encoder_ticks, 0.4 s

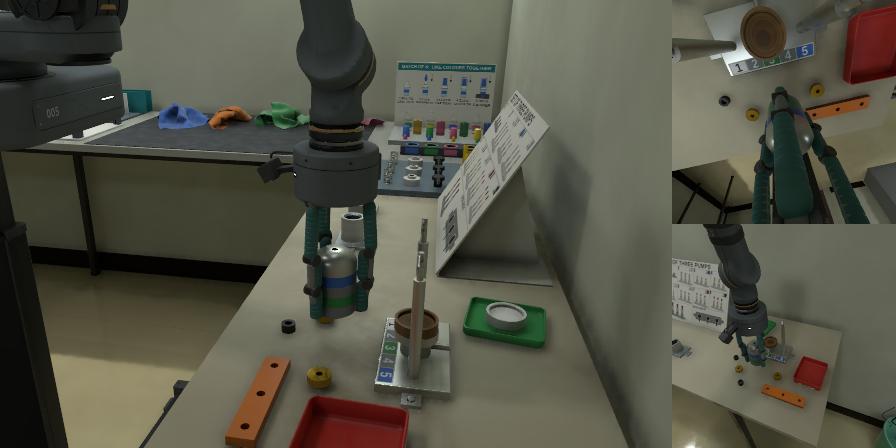R joints 12 -8 51 116 -4 15 -38, 543 -56 81, 0 0 -100, 50 -87 0, 54. Torso joints 864. Base. Camera 658 -694 429, -17 92 -36, 98 18 1
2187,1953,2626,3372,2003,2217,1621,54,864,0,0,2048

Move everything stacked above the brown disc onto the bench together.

2186,1956,2720,3366,2023,2119,1647,49,864,0,0,2048
